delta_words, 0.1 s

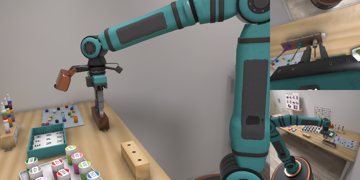R -154 279 881, -1 100 0, 33 0 -94, 27. Base. Camera 379, -1 25 97, 100 6 0

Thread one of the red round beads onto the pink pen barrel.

R up 8 B500500500
